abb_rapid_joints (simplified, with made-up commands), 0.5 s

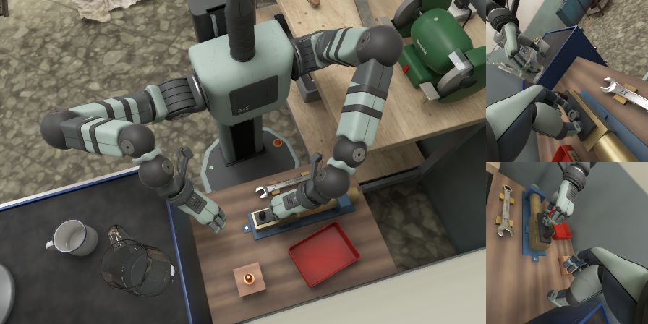R joints 155 65 60 125 65 -22 -58, 412 -229 139, 1 -1 -100, 81 59 0, 47, tips 13 9 105, 18 69 106, 3 69 105, -10 69 102. L joints 140 6 37 91 -11 -45 -65, 453 -51 90, 0 1 -100, 15 99 1, 14, tips 13 -21 105, 13 -58 105, 5 -37 63, -8 -34 56. Torso joints 639. Base. Camera 664 -186 937, -40 9 -91, 35 93 -6
T_ROB_R: MoveAbsJ [155.5,65.0,60.3,124.8,65.1,-22.2,-58.2], v10, fine, tool0;
T_ROB_R: g_MoveTo 47.4;
T_ROB_R: Set_thumb [12.7,9.3,104.7];
T_ROB_R: Set_index [17.6,69.4,105.5];
T_ROB_R: Set_middle [3.5,69.4,105.4];
T_ROB_R: Set_ring [-10.4,69.5,102.2];
T_ROB_L: MoveAbsJ [139.7,6.3,37.2,91.4,-11.3,-45.5,-65.1], v10, fine, tool0;
T_ROB_L: g_MoveTo 13.9;
T_ROB_L: Set_thumb [13.0,-20.8,104.8];
T_ROB_L: Set_index [13.0,-57.8,105.3];
T_ROB_L: Set_middle [5.4,-36.8,62.6];
T_ROB_L: Set_ring [-8.4,-33.5,55.6];
Set_torso [638.8];
Set_base [0.0,0.0,0.0];

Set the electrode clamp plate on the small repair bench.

T_ROB_R: MoveAbsJ [155.5,65.0,60.2,124.8,65.1,-22.2,-58.2], v10, fine, tool0;
T_ROB_R: g_MoveTo 47.6;
T_ROB_R: Set_thumb [12.8,9.2,104.6];
T_ROB_R: Set_index [17.6,69.6,105.5];
T_ROB_R: Set_middle [3.4,69.4,105.3];
T_ROB_R: Set_ring [-10.4,69.3,102.2];
T_ROB_L: MoveAbsJ [139.6,6.1,37.3,91.4,-11.2,-45.2,-64.9], v10, fine, tool0;
T_ROB_L: g_MoveTo 5.5;
T_ROB_L: Set_thumb [13.0,-26.8,104.8];
T_ROB_L: Set_index [13.0,-52.8,105.3];
T_ROB_L: Set_middle [5.4,-36.8,61.8];
T_ROB_L: Set_ring [-8.4,-33.5,54.8];
Set_base [0.1,0.2,0.0];
